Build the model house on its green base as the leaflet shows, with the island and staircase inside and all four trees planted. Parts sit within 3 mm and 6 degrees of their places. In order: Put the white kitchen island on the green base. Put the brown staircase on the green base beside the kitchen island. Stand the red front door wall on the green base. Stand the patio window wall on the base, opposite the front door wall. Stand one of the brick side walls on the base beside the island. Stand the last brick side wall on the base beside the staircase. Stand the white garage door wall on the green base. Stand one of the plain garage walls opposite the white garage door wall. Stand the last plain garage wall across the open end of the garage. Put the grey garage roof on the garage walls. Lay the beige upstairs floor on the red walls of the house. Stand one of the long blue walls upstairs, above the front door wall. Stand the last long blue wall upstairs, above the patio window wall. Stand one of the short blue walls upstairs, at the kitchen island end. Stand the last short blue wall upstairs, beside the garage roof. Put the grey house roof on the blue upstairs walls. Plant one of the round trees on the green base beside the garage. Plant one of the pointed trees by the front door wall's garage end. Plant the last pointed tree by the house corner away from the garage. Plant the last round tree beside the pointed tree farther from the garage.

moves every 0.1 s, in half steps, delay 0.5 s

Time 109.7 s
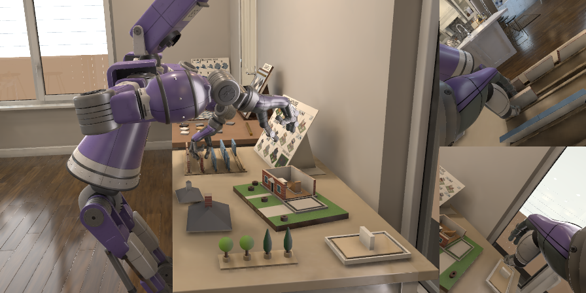C516 R537570533538591519581458540034t515522624i524571626m506571626r490540566e428547500 L476635699500600500600500509018t515471624i524438626m506437626r490460566e458554746

Lt501492497i499504499m500504498r500500498
Lt501487496i498507498m499507497r500500497
Lt501489496m499506497
Lr500500497
Lt501492497m500504498r500500497
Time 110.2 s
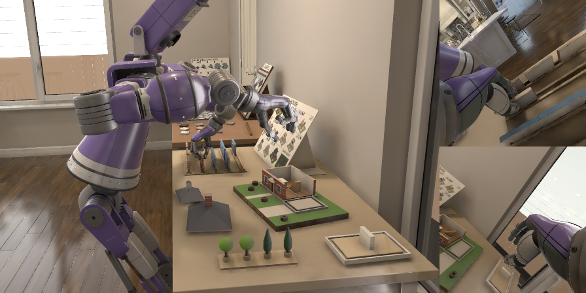C516 R537570533538591519581458540034t515522624i524571626m506571626r490540566e428547500 L476635699500600500600500509007t515465625i524443625m506443626r490460566e458554746

hold
Lt501493498i500505499r500500497
L500496500t501492498m500503499
L500488500r500499497
L500468500e495480504
L500442500t500494498i499503498m500502499r500499498e485476507
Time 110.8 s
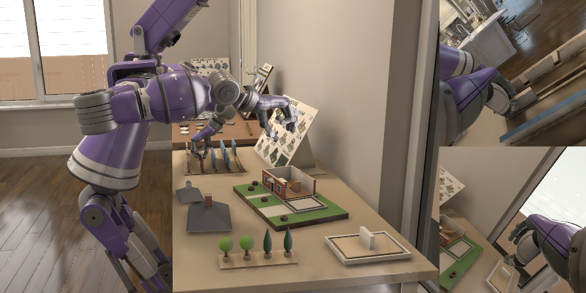C516 R537570533538591519581458540034t515522624i524571626m506571626r490540566e428547500 L476635699500600500600500509004t515463624i523445625m506445625r490459562e458554746

L500426500t500495499i499503499r500499499e479474509
L500422500t500497499i499502499m500502499r500499500
L500440500r500500502
L500472500
L500494500m500501499
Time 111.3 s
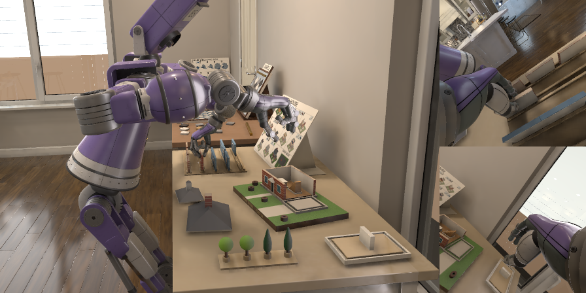C516 R537570533538591519581458540034t515522624i524571626m506571626r490540566e428547500 L476631699500600500600500509004t515464624i524445626m506444625r490459558e458552746

Lt501495498m500502499r500500501
Lt501494498
Lt501493498i499504499m500503499r500500499
Lt501492498i499505498m500504498
Lt501491498m499505498r500499498
